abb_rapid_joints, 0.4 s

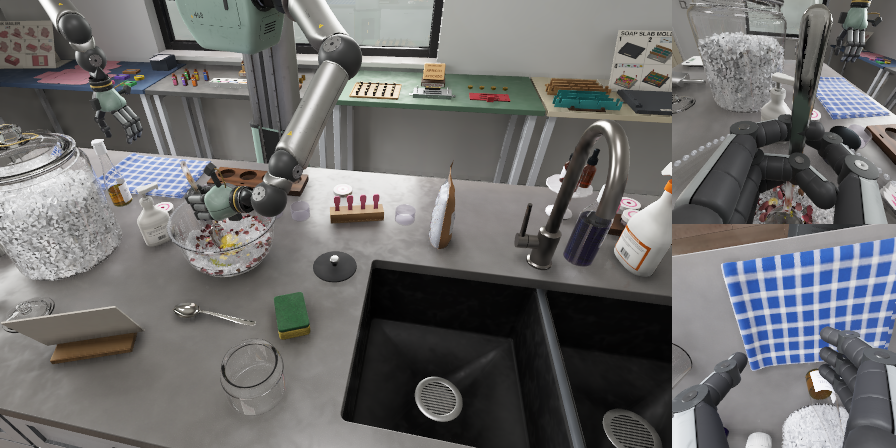R joints 100 52 -119 127 -69 -8 60, 398 -241 1057, 0 0 -100, -22 98 0, 78, tips 0 -50 145, 23 46 147, 0 46 147, -23 47 147. L joints 64 53 -101 63 -6 67 141, 587 244 1061, 9 -96 -25, -100 -10 0, 0, tips 0 29 143, 23 23 117, 0 24 83, -23 25 112. Torso joints 930. Base. Camera 1113 936 1597, -69 -38 -62, -47 88 -3
T_ROB_R: MoveAbsJ [99.9,51.6,-118.9,127.0,-69.1,-7.7,59.6], vmax, fine, tool0;
T_ROB_R: g_MoveTo 78.2;
T_ROB_R: Set_thumb [0.0,-49.5,144.7];
T_ROB_R: Set_index [23.0,46.3,146.9];
T_ROB_R: Set_middle [0.0,46.4,146.6];
T_ROB_R: Set_ring [-23.0,46.5,146.9];
T_ROB_L: MoveAbsJ [63.8,53.3,-101.2,63.5,-5.8,67.5,140.6], vmax, fine, tool0;
T_ROB_L: g_MoveTo 0.0;
T_ROB_L: Set_thumb [0.0,28.9,142.8];
T_ROB_L: Set_index [23.0,22.5,117.3];
T_ROB_L: Set_middle [0.0,23.8,83.0];
T_ROB_L: Set_ring [-23.0,25.3,111.9];
Set_torso [930.1];
Set_base [0.0,0.0,0.0];

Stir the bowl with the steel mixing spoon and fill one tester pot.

T_ROB_R: MoveAbsJ [99.9,51.5,-118.9,127.0,-69.2,-7.7,59.7], vmax, fine, tool0;
T_ROB_R: g_MoveTo 78.4;
T_ROB_R: Set_thumb [0.0,-49.1,144.7];
T_ROB_R: Set_index [23.0,46.0,146.8];
T_ROB_R: Set_middle [0.0,46.8,146.6];
T_ROB_R: Set_ring [-23.0,46.2,146.7];
T_ROB_L: MoveAbsJ [57.3,47.5,-87.8,54.0,-4.4,64.5,146.2], vmax, fine, tool0;
T_ROB_L: Set_thumb [0.0,28.5,142.8];
T_ROB_L: Set_index [23.0,27.5,108.3];
T_ROB_L: Set_middle [0.0,20.4,96.8];
T_ROB_L: Set_ring [-23.0,29.4,103.9];
Set_base [0.2,-0.1,0.0];
